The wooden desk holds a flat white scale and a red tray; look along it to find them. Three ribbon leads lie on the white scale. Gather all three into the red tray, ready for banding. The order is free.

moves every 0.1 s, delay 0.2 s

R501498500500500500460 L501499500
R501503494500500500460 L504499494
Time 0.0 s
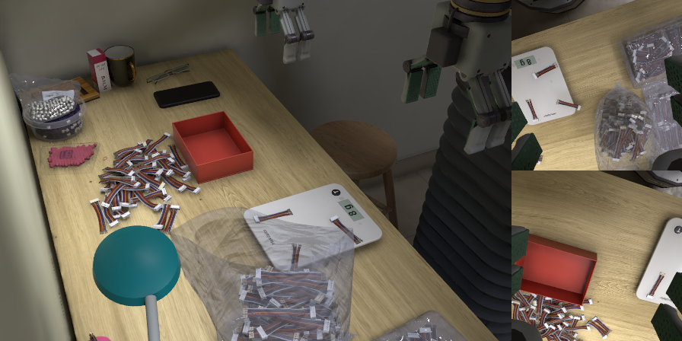C538 R513620489501600500541500409112e551576581 L561596393500600500541500409112e643556337

R499510484500500500460 L508499485
R498518472500501500460 L514499474
R497523463500502501460 L518499465
R497527459500501501475 L518499465
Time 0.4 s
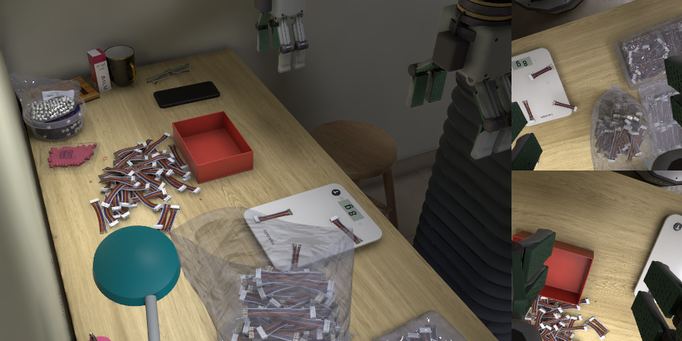C538 R512624483501600500541500409061e548577576 L564596387500600500541500409112e648558334

R496529458500501501500 L515498471e521506493
R495530457499502500500 L510498483
R495530457e485506459 L505498494
R495529458499502501500
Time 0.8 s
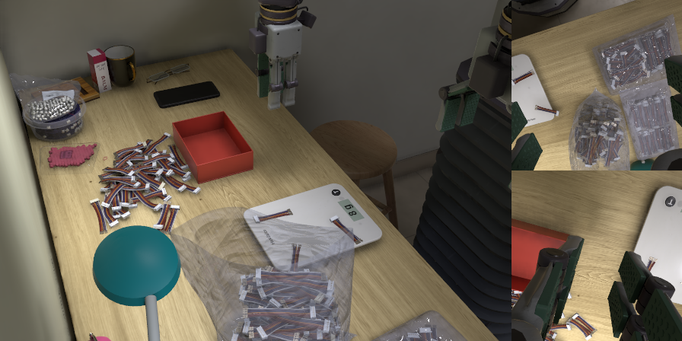C538 R509637465501600501539500408036e540580561 L569596375499600501541501409112e658561330

R496530458
R496532459499501501500
R496534461499501501500
R497536467499502501500
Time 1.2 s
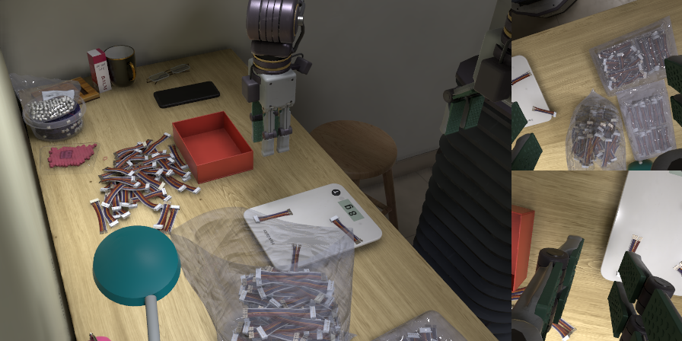C538 R507650448501600501537500407036e535583544 L570596375500600500541500409112e658561330

R498539474
R498535483499501501500
R499528492
R500516498
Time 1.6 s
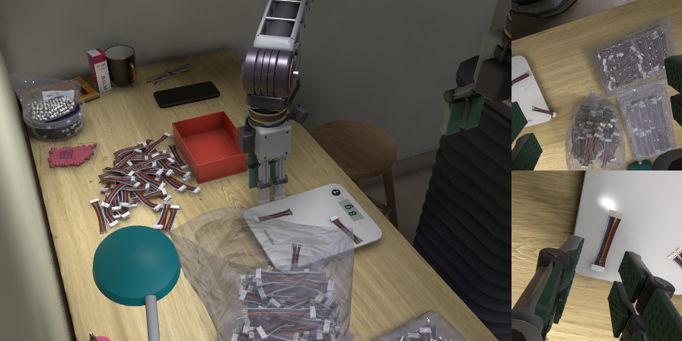C538 R505666436501600501535500406036e534591531 L570596374500600500541500409112e658561330

hold
hold
hold
hold
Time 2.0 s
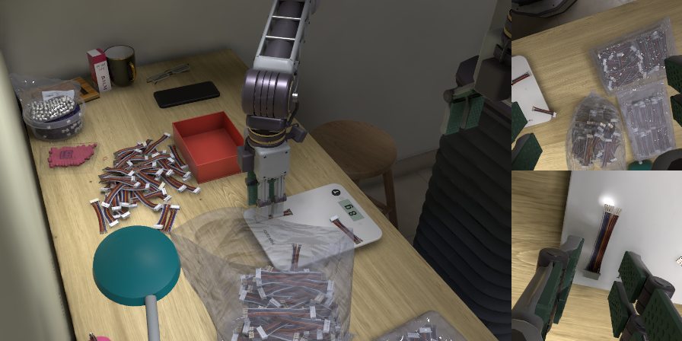C538 R505670435500600500535500406036e534593530 L570596375500600500541500409112e658561330

hold
hold
R501497502 L501497502
hold
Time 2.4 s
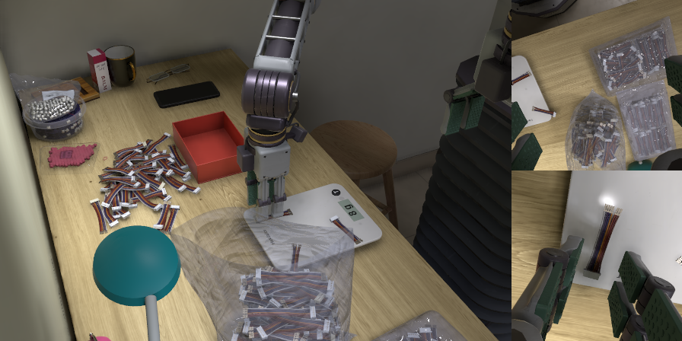C538 R505670435500600500535500406036e534593530 L570596375500600500541500409112e658561330

hold
hold
hold
R501501500
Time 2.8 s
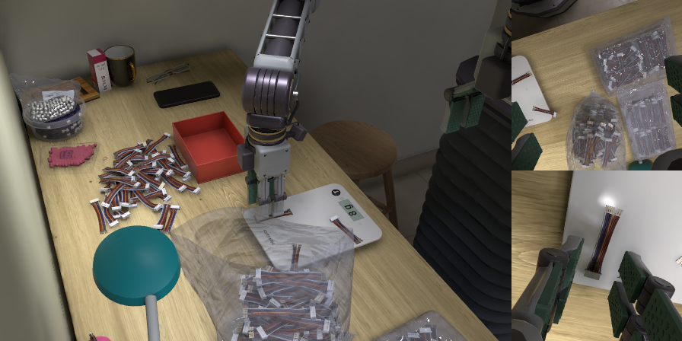C538 R505670435500600500535500406036e534593530 L570596375500600500541500409112e658561331

R502503500
R502504501
R502504501
R502504501
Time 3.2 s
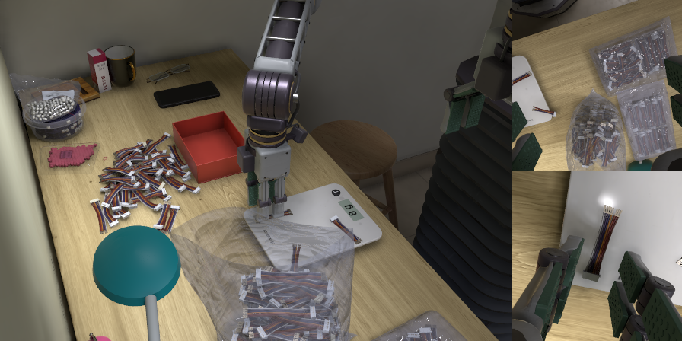C538 R505672435500600500535500406036e534593530 L570596375500600500541500409112e658561331

R501504501
R500504501
R500504501
R501504501
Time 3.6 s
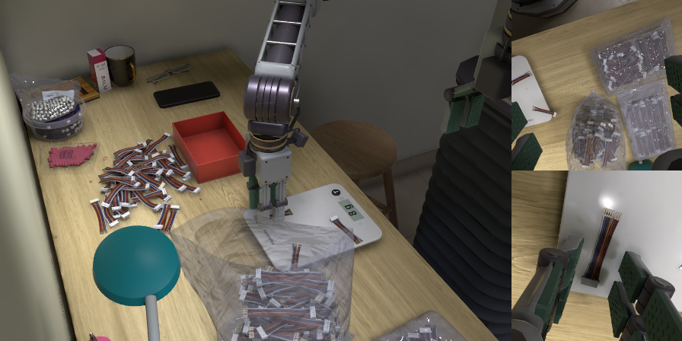C538 R506674435500600500535500406036e534594530 L570596375500600500541500409112e658561331

R501504501
R501504501
R500504501
R500504501
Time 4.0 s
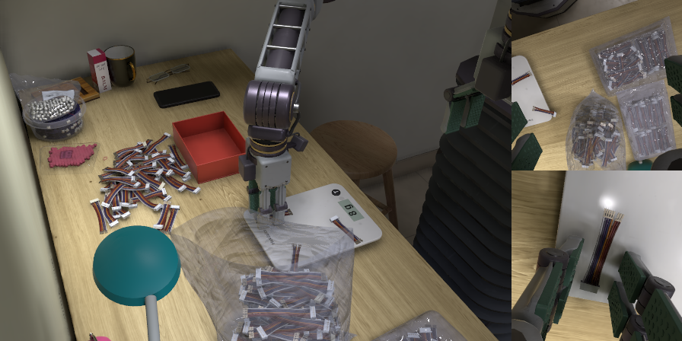C538 R506676435500600500535500406036e534595530 L570596375500600500541500409112e658561331

R501498501
hold
R500499501
R500499501
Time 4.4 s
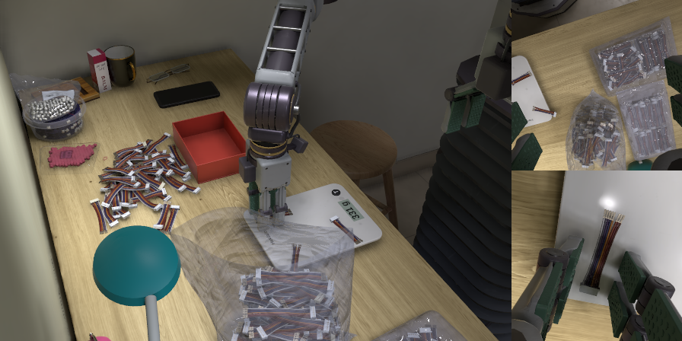C538 R506676435500600500535500406036e534595529 L570596375500600500541500409112e658561331

hold
hold
R501500501
R501501501500500500471
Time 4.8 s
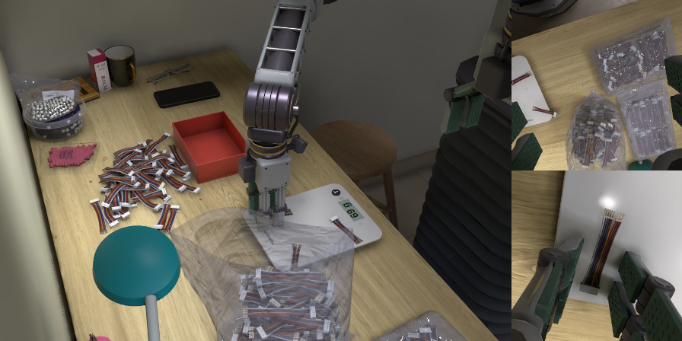C538 R506677435500600500535500406036e534595529 L570596375500600500541500409112e658561331

hold
R501502500
hold
hold
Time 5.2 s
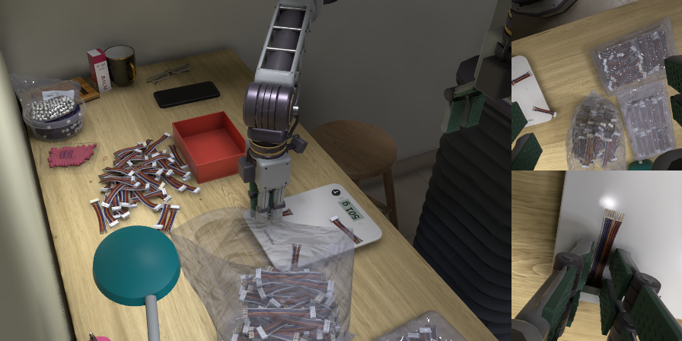C538 R506677435500600500535500406017e534596529 L570596375500600500541500409112e658561331

hold
R501490502
R500478503
R494465510
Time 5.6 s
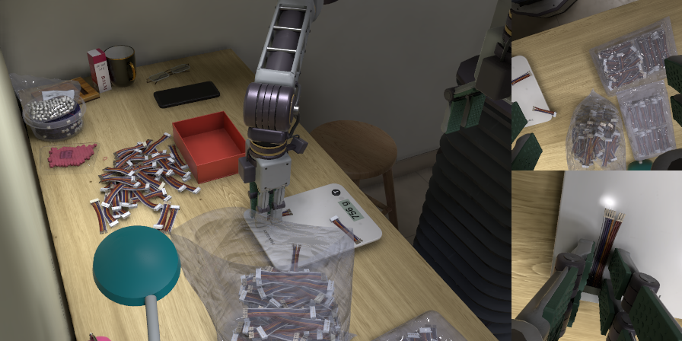C538 R506676435500600500535500406017e534595530 L570596375500600500541500409112e658561331

R489462521500499500500
R482471533
R477484541
R474494544
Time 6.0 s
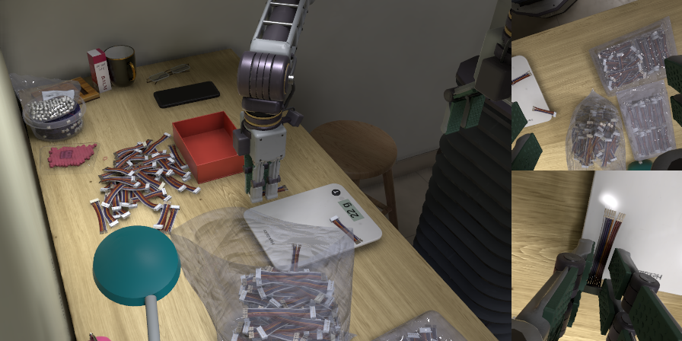C538 R501662443500600500536500407017e534590538 L570596375500600500541500409112e658561331

R474496544500499500500
R474497545
R474496545
R474496545e505496521
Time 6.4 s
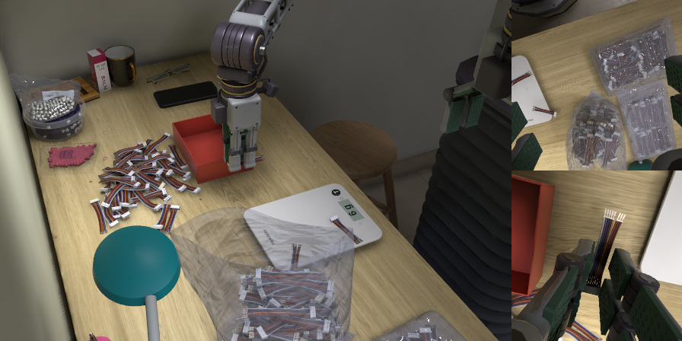C538 R490661462500600499537499407017e537589551 L570596375500600500541500409112e658561331

R474496545501499500500
R474496545
R475497544
R476500543
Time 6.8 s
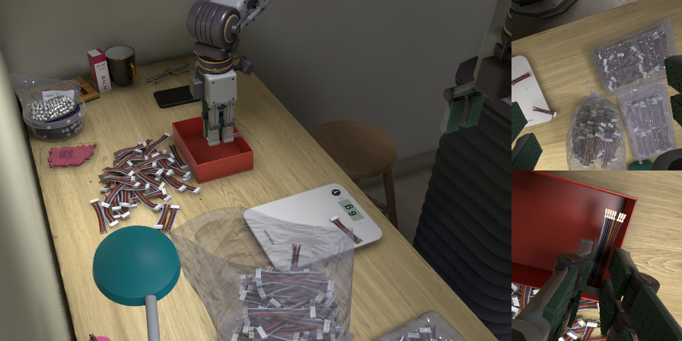C538 R479660481500600500538500407017e540588561 L570596375500600500541500409112e658562331

R478504539
R484510528500499500500
R491514516
R497509506
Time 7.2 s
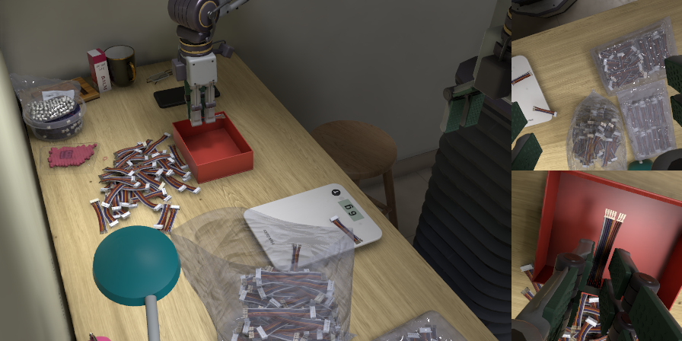C538 R470662497501600500538499407017e542589566 L570596375500600500541500409112e658562331

hold
R502498500
hold
hold
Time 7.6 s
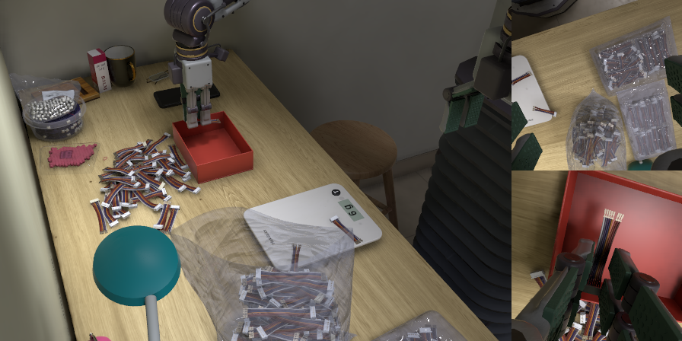C538 R469665498500600500538500408017e542590567 L570596375500600500541500409112e658562331

hold
hold
R502498499
hold
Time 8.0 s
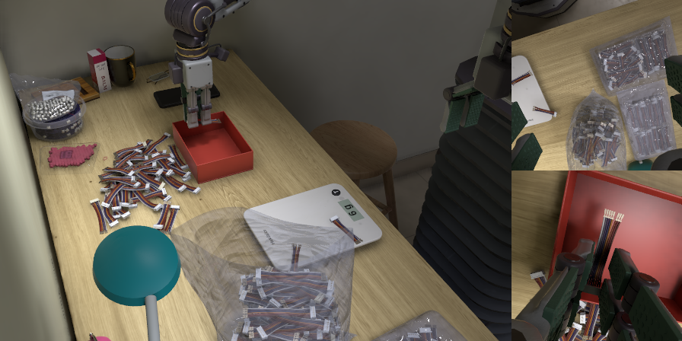C538 R469665498500600500538500408017e542590567 L569596375500600500541500409112e658562331

hold
hold
R501510500
R501522500
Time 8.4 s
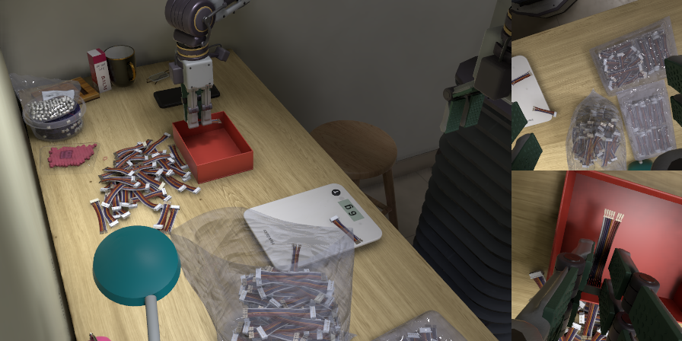C538 R469665498500600500538500408017e542590567 L570596375500600500541500409112e658562331

R501529500
R500527500500500501500
R501521500
R502513500500500501510
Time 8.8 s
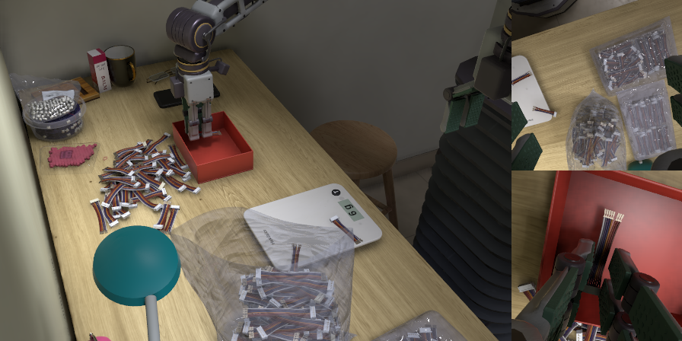C538 R469676498501600500538500408017e542594565 L569596375500600500541500409112e658562331

R501505500500500501509
R501501500500500500500
R501501501
hold
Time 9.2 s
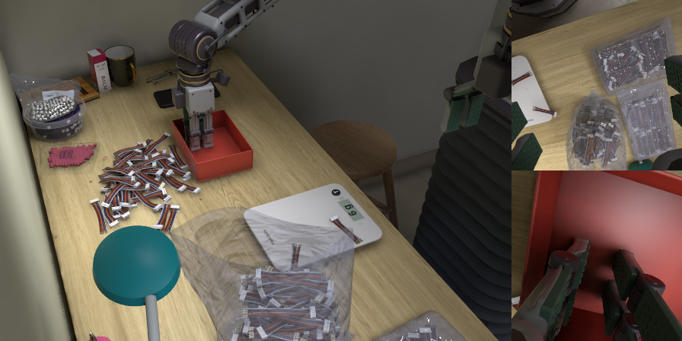C538 R469679498500600500538500408026e541596564 L570596375500600500541500409112e658561331

hold
hold
R501488501500503500500e498493497
R502473500500507500510
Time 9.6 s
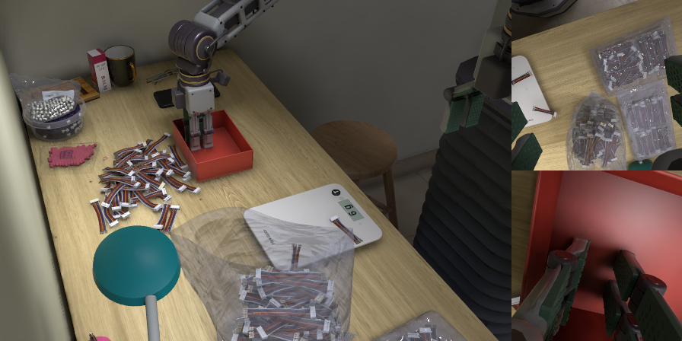C538 R469679498500600500538500408026e541596564 L570596375500600500541500409112e657562331

R507458495500512500500
R516456488500516499500
R526465477500519500500
R536481467500520500500
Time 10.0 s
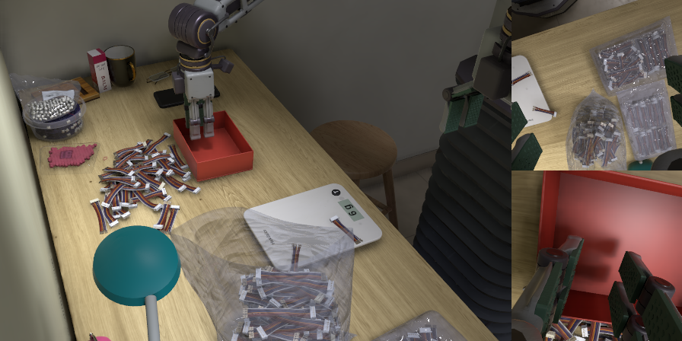C538 R472666496500600500523500403036e542590567 L569596375500600500541500409112e658561330

R541494463500520499500
R541499462500520499500
R541501462500520500500
R542501462500519500500e493498483
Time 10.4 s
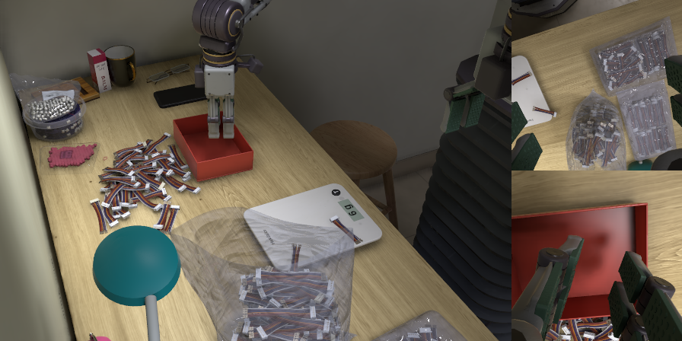C538 R487661481500600500494500400036e541589565 L570596375500600500541500409112e658561330

R542500463499519499500
R542500463499520499500
R542500463499520500500
R542501463500520500500
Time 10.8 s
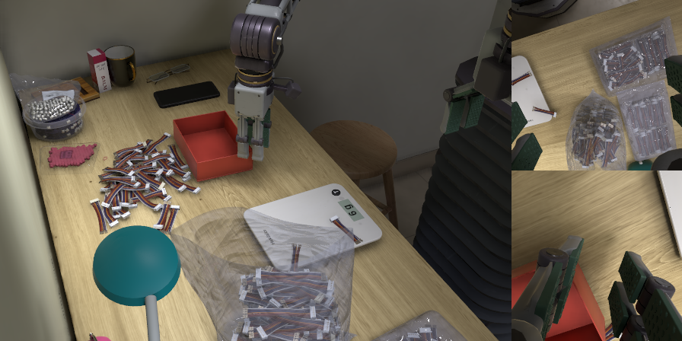C538 R504662465500600500465500406036e539588558 L570596375500600500541500409112e657562331

R541501463500520499500
R541501462499520499500
R542501463499520500500
R541502464499519500500e496502466
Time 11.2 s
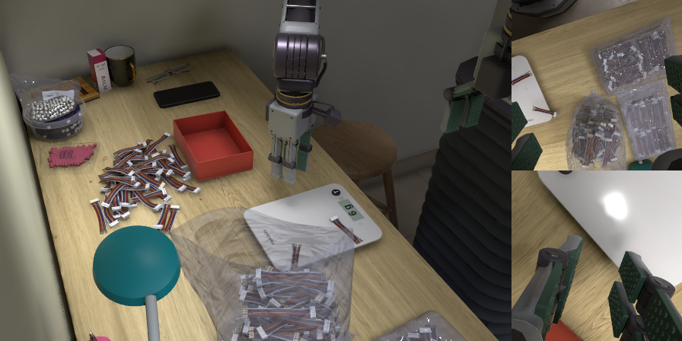C538 R521663448500600500440500420036e536590547 L570596375500600500541500409112e657562331

R538509466500519500500e497504464 Le498499500
R533516470499518500500
R523524482500512500500
R510518492499506500500
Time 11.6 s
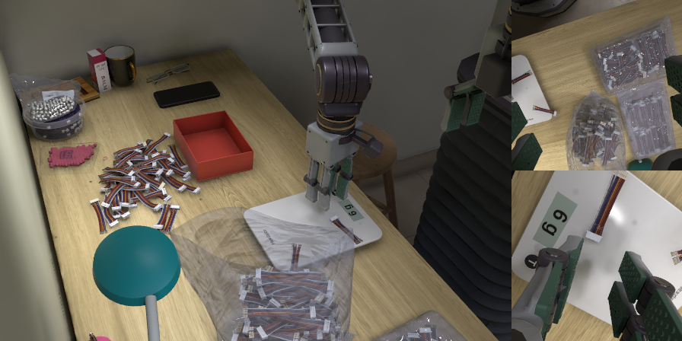C538 R537668434500600501420500440036e534592533 L570596375500600500541500409112e658561330

R504512499
hold
hold
hold
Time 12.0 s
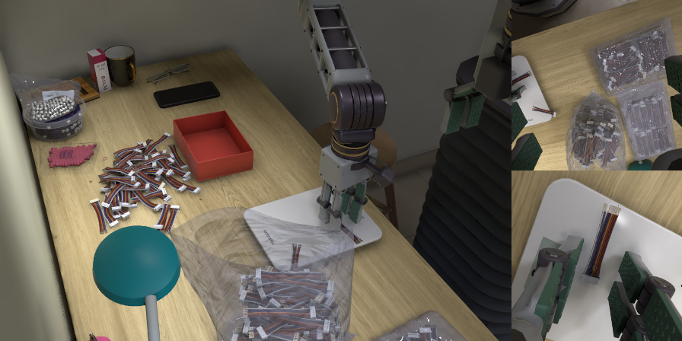C538 R540673431500600500417500444036e534595530 L570596375500600500541500409112e658561331

R500499501
hold
R500499502
R499499503
